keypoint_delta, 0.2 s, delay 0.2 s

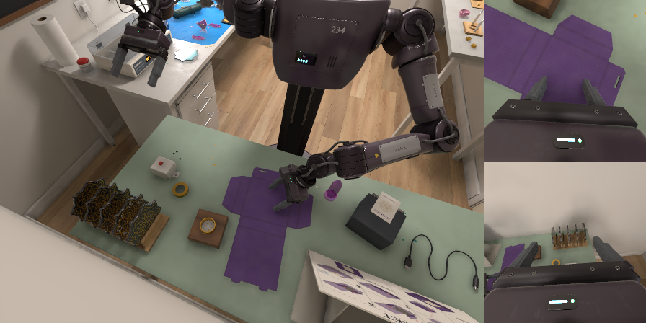R -281 375 526, -33 50 -80, -91 5 40, 110. L 104 722 357, -54 84 -5, -10 0 100, 70. Base. Camera 757, -1 82 57, 100 1 0

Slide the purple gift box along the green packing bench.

R500500500500500500500500500 L499521509500500500500499500 B500500500
